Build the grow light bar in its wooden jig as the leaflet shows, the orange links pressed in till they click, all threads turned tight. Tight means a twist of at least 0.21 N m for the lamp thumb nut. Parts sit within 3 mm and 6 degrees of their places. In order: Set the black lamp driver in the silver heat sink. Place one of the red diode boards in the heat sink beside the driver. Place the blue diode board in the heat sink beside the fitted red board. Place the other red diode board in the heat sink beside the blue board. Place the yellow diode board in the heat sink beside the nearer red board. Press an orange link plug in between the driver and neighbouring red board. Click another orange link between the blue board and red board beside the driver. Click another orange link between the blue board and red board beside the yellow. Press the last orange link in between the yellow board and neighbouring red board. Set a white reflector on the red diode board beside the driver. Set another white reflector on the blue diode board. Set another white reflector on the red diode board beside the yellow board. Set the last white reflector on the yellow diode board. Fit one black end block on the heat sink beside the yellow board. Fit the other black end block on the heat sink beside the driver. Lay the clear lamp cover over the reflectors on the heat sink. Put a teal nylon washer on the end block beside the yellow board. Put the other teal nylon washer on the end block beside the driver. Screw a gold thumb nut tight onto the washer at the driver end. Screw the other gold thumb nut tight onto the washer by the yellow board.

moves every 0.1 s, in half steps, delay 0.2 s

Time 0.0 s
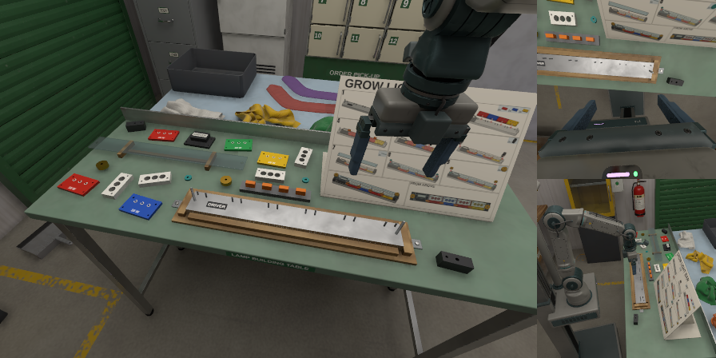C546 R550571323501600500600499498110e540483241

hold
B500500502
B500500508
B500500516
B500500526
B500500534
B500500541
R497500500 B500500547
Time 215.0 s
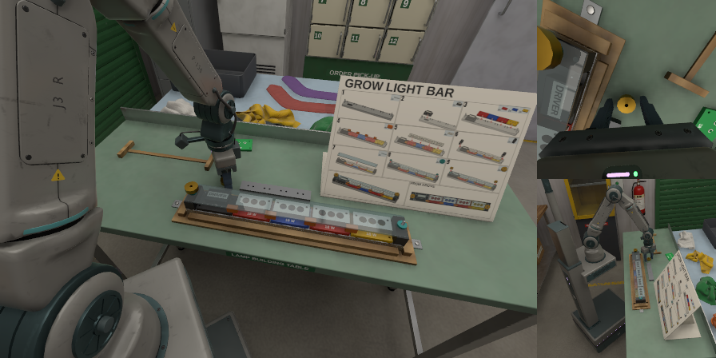C546 R472628372500600500467500594048e451499324

hold
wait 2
R500492500
R501478499
R511454494500504500500
R525434489500508500500
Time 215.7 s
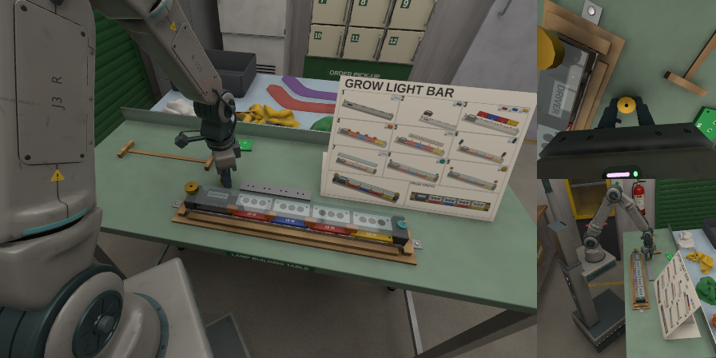C546 R472627372500600500467500594031e451498323

R551420478500514500500
R572420468499520501500
R593438458499526501500
R605462452500530500500
R610482452500530500500
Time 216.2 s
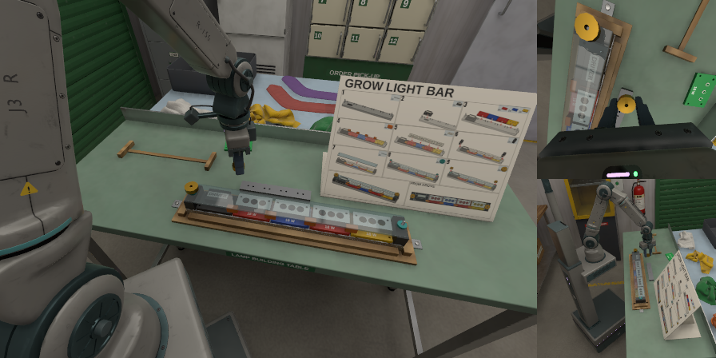C546 R484609366500600500479500598031e452492311

R610494449500532500500e530508504
R613500449499532499500
R610500449499532499500
R613500449501530499500
R612500448501530499500
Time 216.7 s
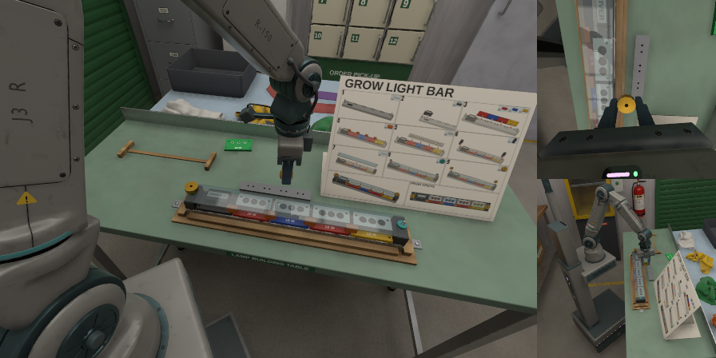C546 R514605353500600500508500600031e460492309

R610500449499532499500
R612500451499532499500
R612500451500530500500
R612500448501530499500
R606500451501530499500
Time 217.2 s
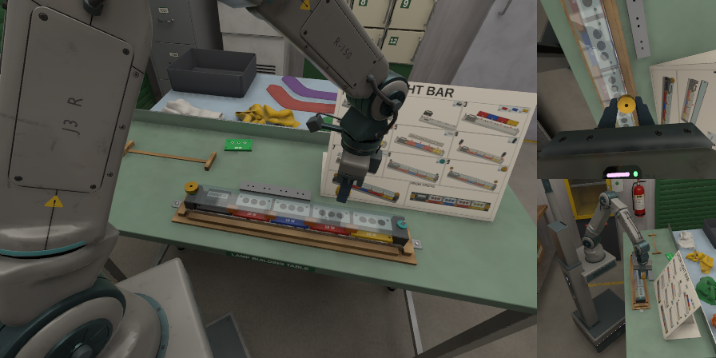C546 R545605340500600500536500593031e475498312

R596500455500528500500
R576504466500522500500
R554508475499516499500
R530512487
R514514494501504499500
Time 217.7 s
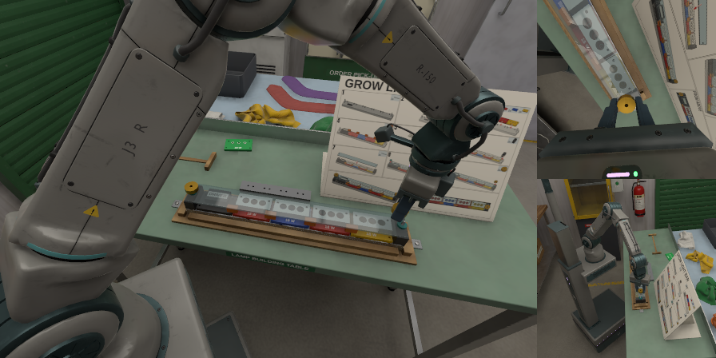C546 R570606329500600500558500582031e492508312

R504510499
R500506497
hold
hold
hold
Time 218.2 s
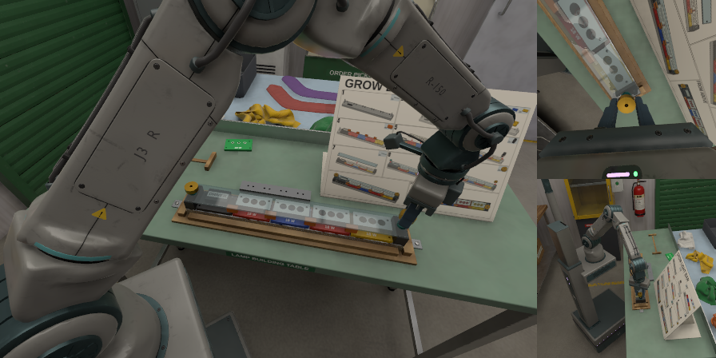C546 R573608328500600501560499580031e495511313

hold
R499502501
R500504500
R499506499
R499506499
R500504500
R500504500
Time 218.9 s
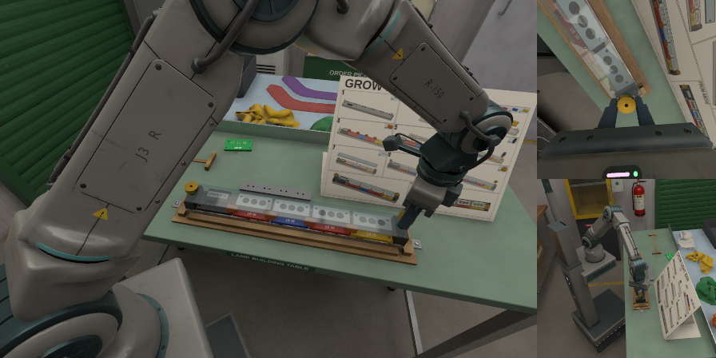C546 R573609328500600501560499580031e495511313

R500506500
R500510500
R500510500
R500506500
R500500500
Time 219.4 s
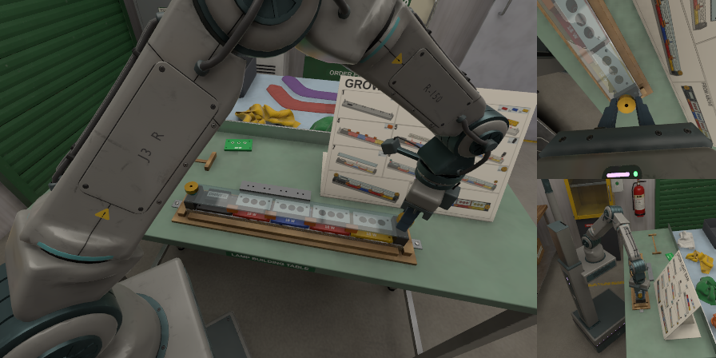C546 R573611328500600501560499580031e496512313

hold
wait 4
R500500500500548500500
R500500500500596500500
R500500500499614499500
R500500500500614500500
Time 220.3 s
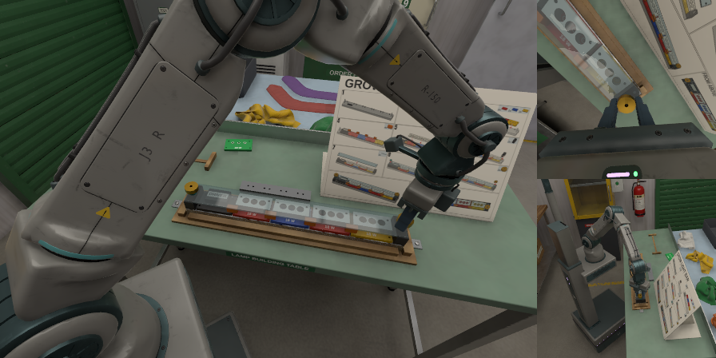C546 R573611328500600500577499564031e496512314

R500498500500616500500e487518538
R500498500500616500500
R500498500500616500500
R500498500500614500500
R500498500500614500500e490526535
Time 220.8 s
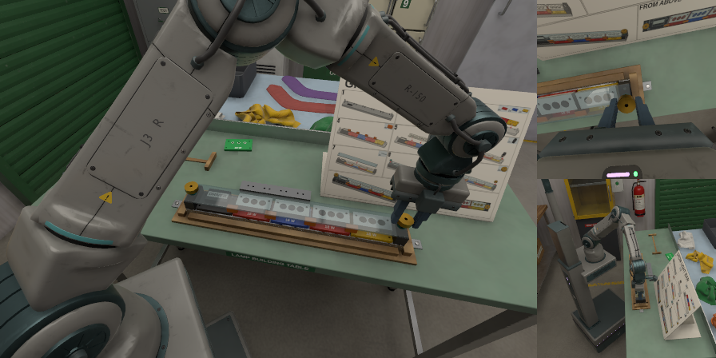C546 R573612328500600500593500463031e493516323

R500498500500616500500
R500498500500616500500
R500498500500614500500
R501498499500614500500e494528531
R500498500500616500500
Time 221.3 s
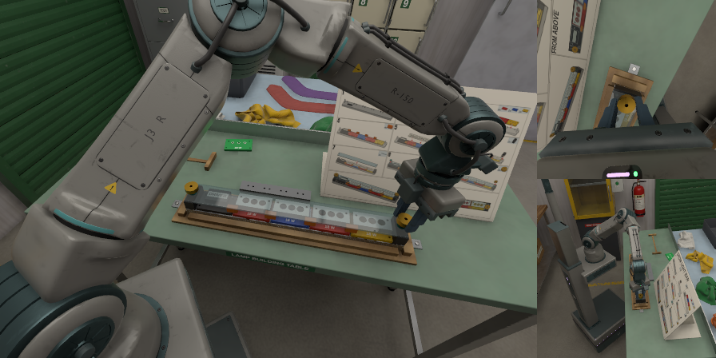C546 R572612328500600500512500401031e490523332

R500498500500616500500
R500496500501616499500e494530525
R500496500500616500500
R500496500500614500500
R501496499501614499500
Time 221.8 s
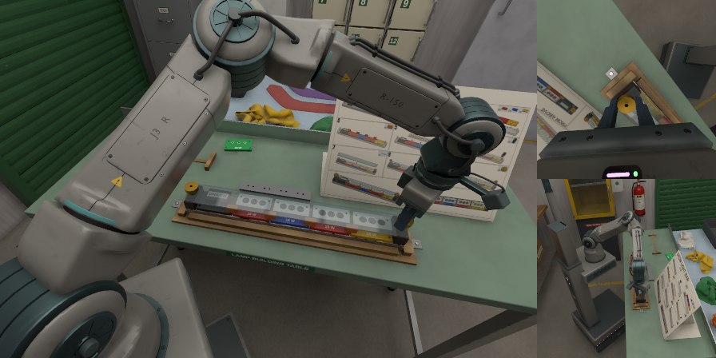C546 R572612328499600500419499442031e489530339

R500496500500616500500e496530521
R500496500499616499500
R500496500499616499500
R500496500501616499500e497528517
R500496500501608499500
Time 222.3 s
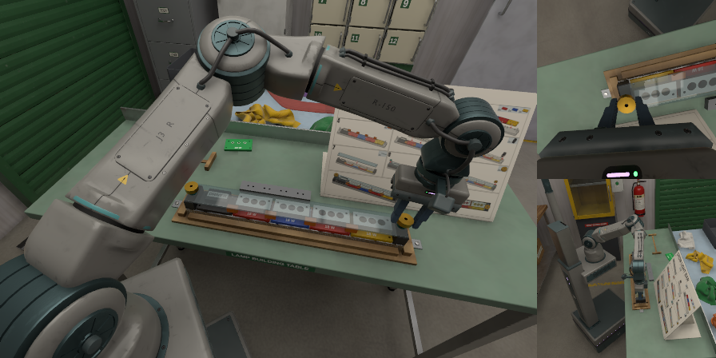C546 R572612328499600500410499543031e488538345

R500496500500568500500
hold
hold
hold
R500500500500500500500
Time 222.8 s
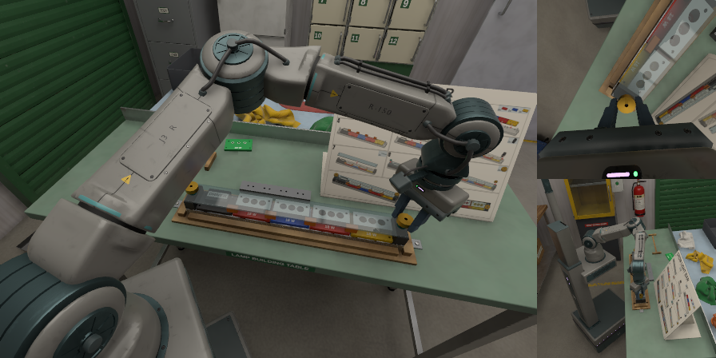C546 R572612328500600500452499588031e487543347

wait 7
R500498500500454500510
R500496500500406500500
R500496500500386500500e500472486
R500498500500386500500
R500500500499386499500
R500500497500384500500e501474482
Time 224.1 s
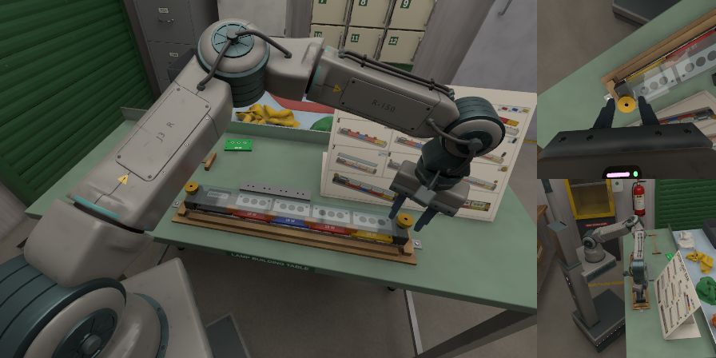C546 R572612328499600501413499550041e488539345

R499500499500384500500
R500500500500386500500
R500498500499386501500
R500498500499386501500e504474479
R500500500500386500500
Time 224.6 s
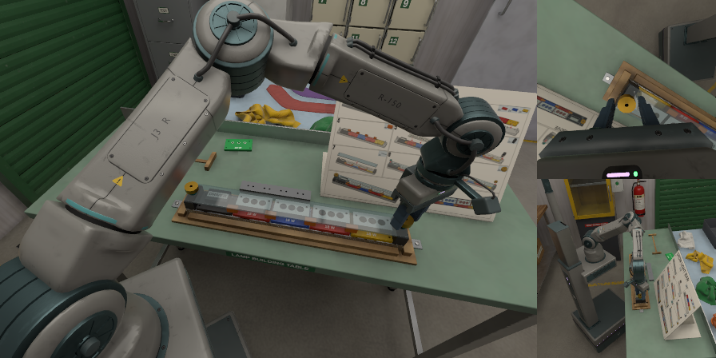C546 R573612328500600500415500448041e488531340

R499500499500386500500
R500500497500384500500e506474475
R500500500500384500500
R499500501500386500500
R500498500500386500500
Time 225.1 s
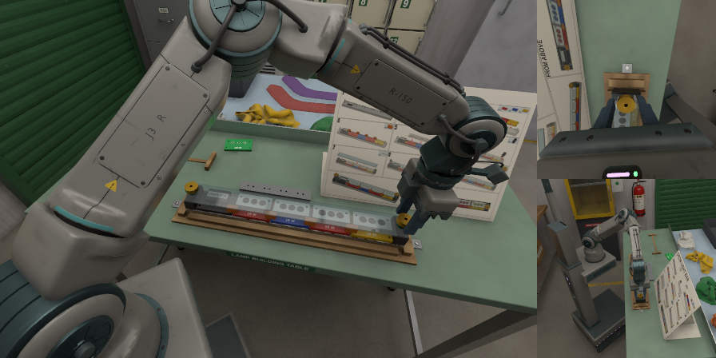C546 R573611328500600500504500400041e490523333

R500498500500386500500e506480472
R500500500500386500500
R500502500500386500500
R499500499500384500500
R500500500500384500500
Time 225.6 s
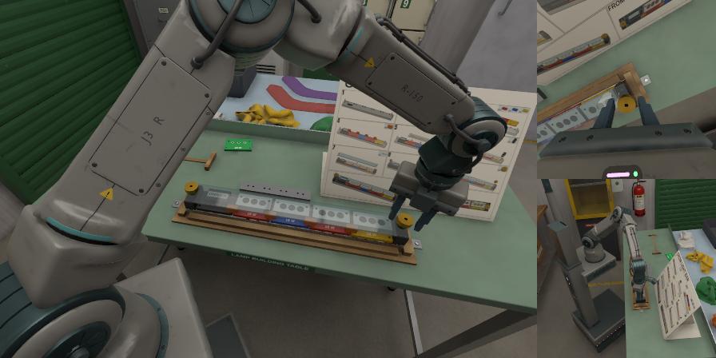C546 R573612328500600500589500455041e492517325

R499498501500386500500
R500500500500386500500e507488473
R499500499500402500460
R500500500500480500500
R500498500500566500500
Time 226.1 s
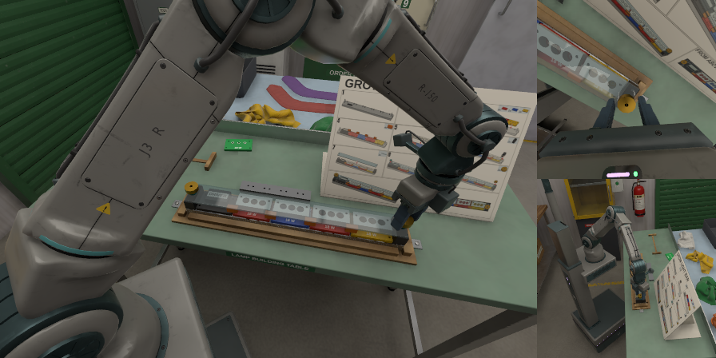C546 R573611328500600500582500557041e495513316

R500498500499608499500
R500498500499616499500
R500498500500616500500e487518538
R500498500500616500500
R500498500500616500500
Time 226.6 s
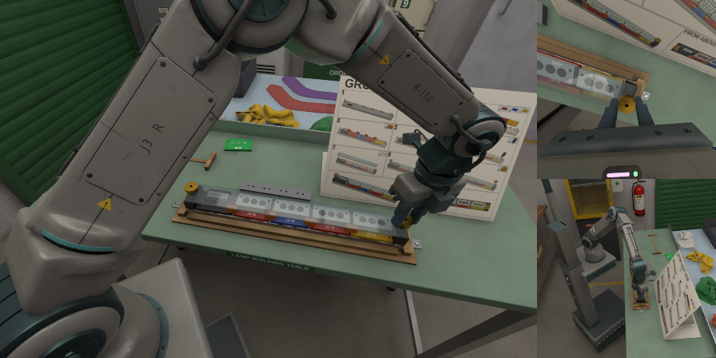C546 R573612328500600500599500513030e494514319

R500498500500616500500
R500498500499616499500e490524535
R500498500499616499500
R500498500500616500500
R499498499500614500500e491528531
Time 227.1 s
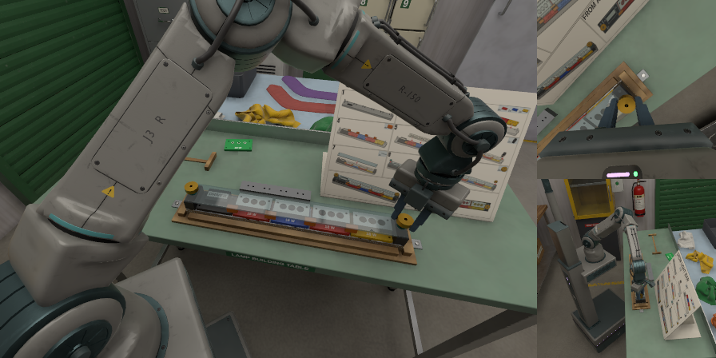C546 R573612328500600500559500419030e491520329

R499496499499614499500
R500496500499616499500
R500496500500616500500
R500496500501616499500e496530527
R500496500501616499500
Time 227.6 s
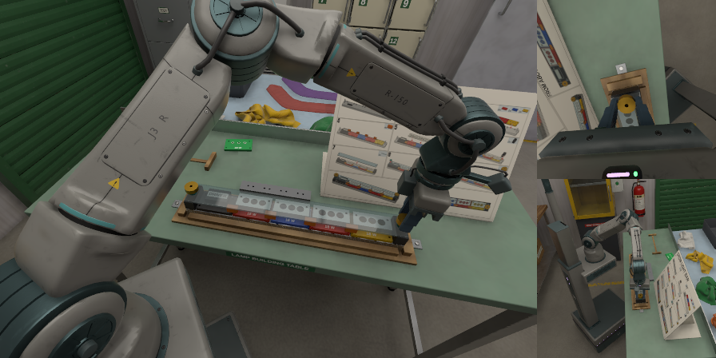C546 R573612328499600500457499410030e489527336

R500496500500616500500
R500496500500616500500e496530521
R500496500501616499500
R501496501501616499500
R501496501500616500500e497530517
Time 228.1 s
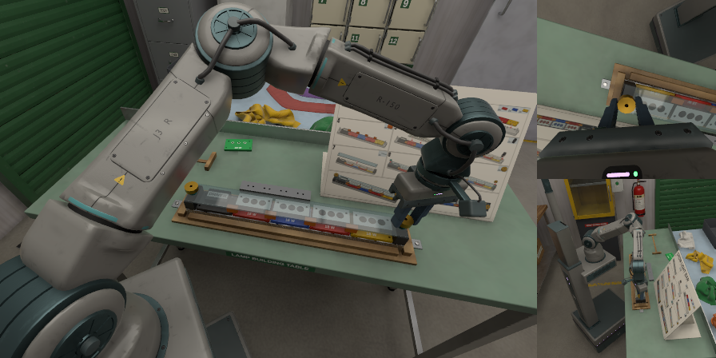C546 R572612328499600500400499495030e488535343

R501496501500616500500
R501496501500614500500e496528516
R501496501500614497500
R501496501500608497500e499524513
R503496500501570499500
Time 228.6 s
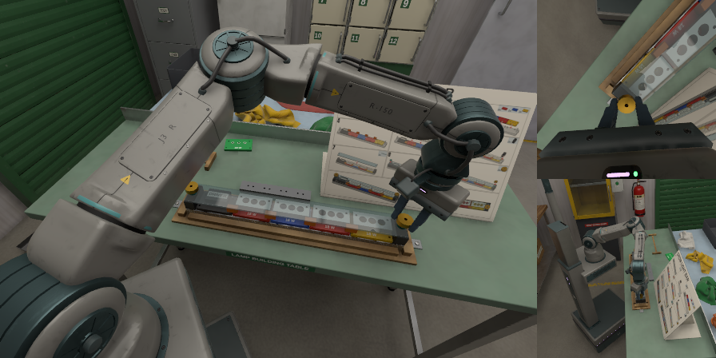C546 R572612328499600501447499585030e488543347

hold
hold
hold
R500500500500500500500
hold
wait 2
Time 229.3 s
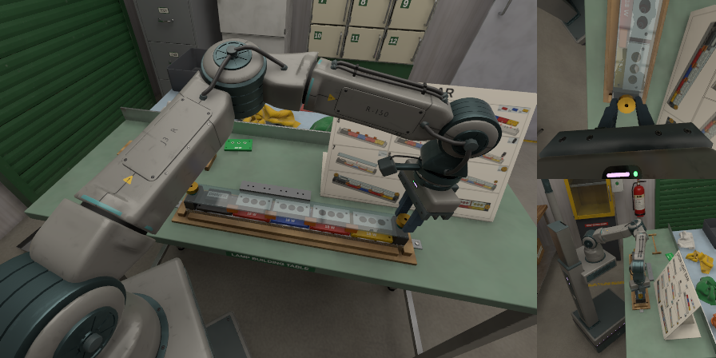C546 R572612328500600500497500600030e487546349

R500500500500500500500
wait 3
R500498500500450500511
R503496500500402500500e500476489
R501498499500384500500
R499500499500384500500
R499500499500386500500e500474486
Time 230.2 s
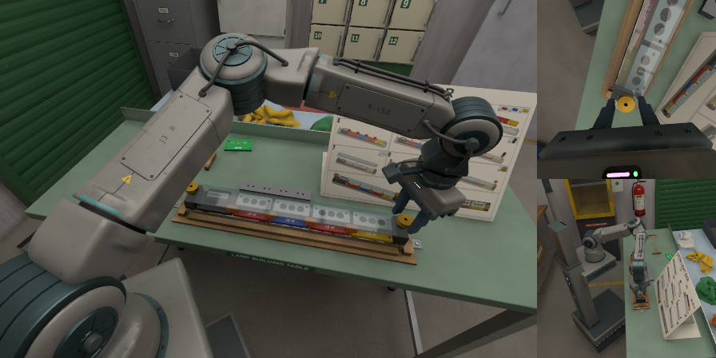C546 R573612328500600501464499593041e487544348

R499500499499386499500
R500500500497384500500
R500500500499384501500e503472483
R500500500500384500500
R500500500500384500500
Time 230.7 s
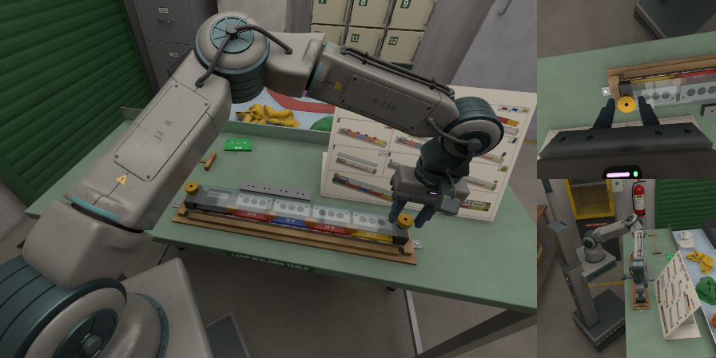C546 R573612328500600500401500513041e488536343

R499500499499386501500e504474479
R499500499499386501500
R499500501500384500500
R500498500500384500500e506474475
R501498499500386500500
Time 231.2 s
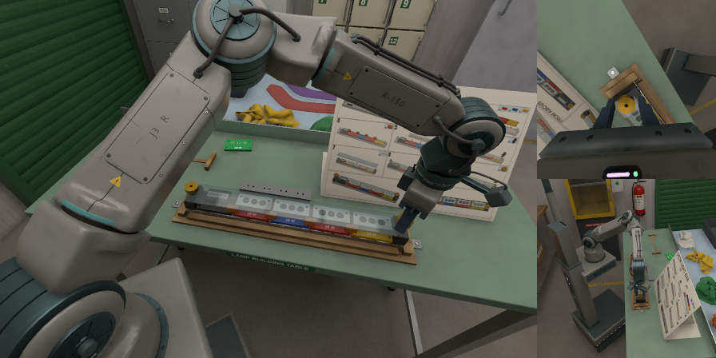C546 R573612328500600499441499419041e489528338

R500500500500386500500
R499500499499384501500
R499500499499384501500e507480473
R500500500500386500500
R499500501500386500500
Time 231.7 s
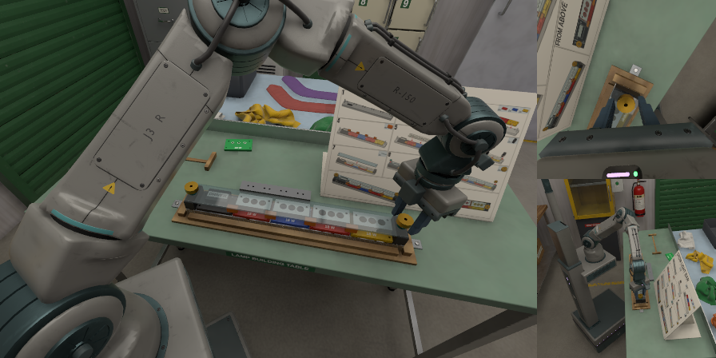C546 R573612328500600499543500410041e491521330

R500500500500384500500
R500500500500384500500e510482470
R500500500500384500500
R500500500500386500500
R499500499500386500500
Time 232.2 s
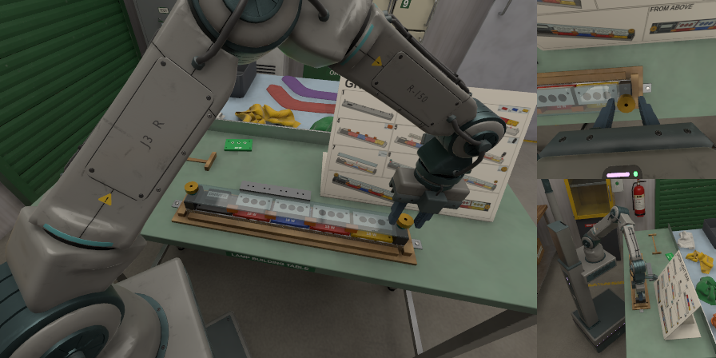C546 R573612328500600500600500494041e493515321

R500500500500400500460
R499500501500480500500
R500500500500566500500e491510525
R500500500500608500500
R500500500500616500500
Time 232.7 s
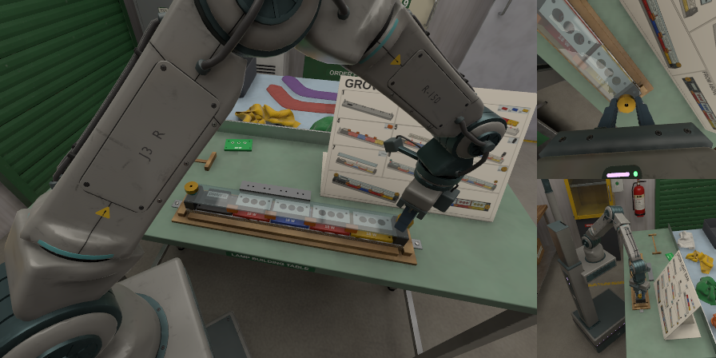C546 R573612328501600500575499566030e496512314

R500500500500616500500
R500498500500616500500
R500498500500616500500e490524538
R500498500500616500500
R500498500500616500500
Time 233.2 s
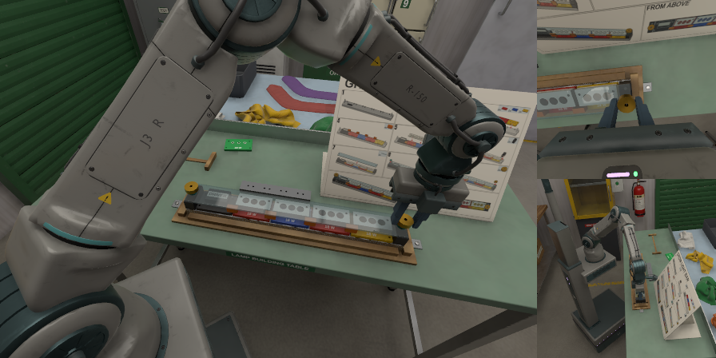C546 R573612328500600500595500469030e493516323

R500498500500616500500
R500498500500614500500
R501498499500614500500e493530533
R501498499500616500500
R503498500500616500500
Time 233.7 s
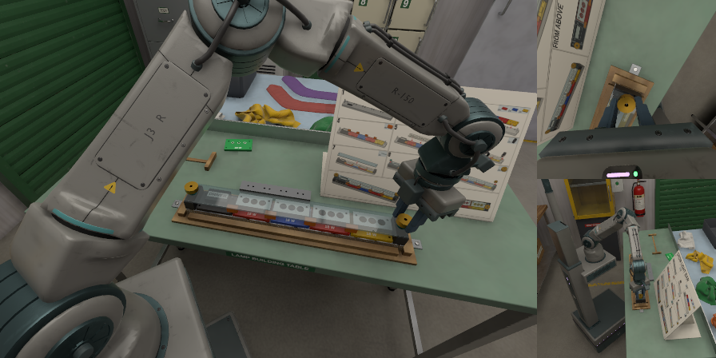C546 R572612328500600500519500402030e490522332

R501498499500616500500
R501498499499616499500e494532528
R501498499499616499500
R501498499499616499500
R501496499501616499500e496530521
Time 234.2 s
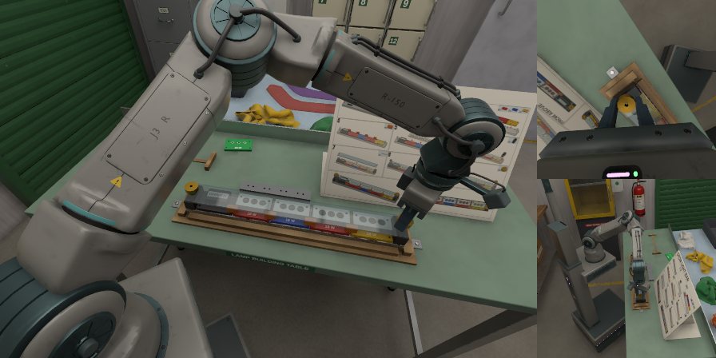C546 R572612328499600500423499437030e489530339

R501496499501616499500
R500496500500616500500
R500496500500616500500e496530518
R500496500500616500500
R500496500500616500500
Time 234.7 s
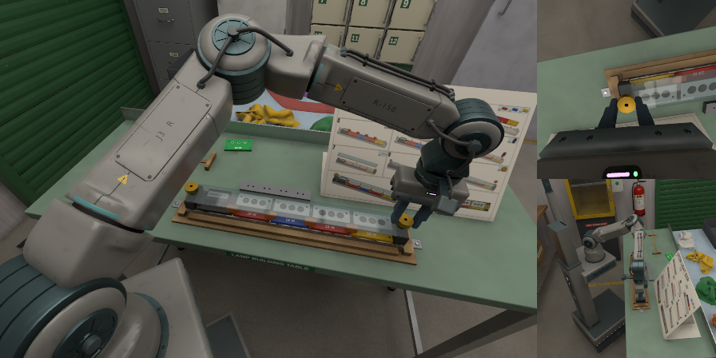C546 R573612328499600501407499538030e488538345

R500496500500616500500e497528514
R500496500500608500500
R500496500500568500500
hold
hold
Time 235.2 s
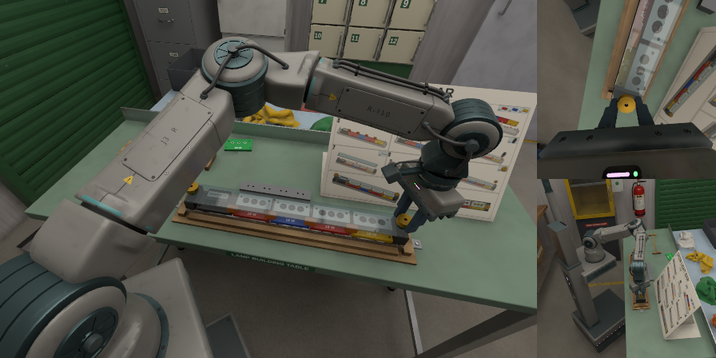C546 R573612328500600500487500599030e488546349

hold
R500496500500452500511
R500496500499406499500e499480493
R500496500499386499500
R500496500500384500500e501474487
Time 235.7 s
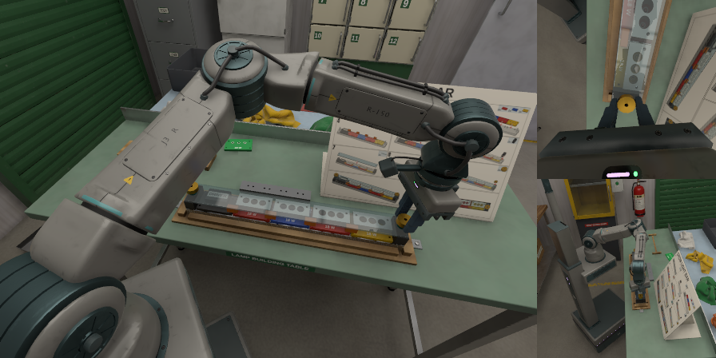C546 R573612328500600500485500599030e488545348

R499498499500382500500
R499502499499384501500
R499502501499384501500e503474483
R500500500500384500500
R500500500500384500500
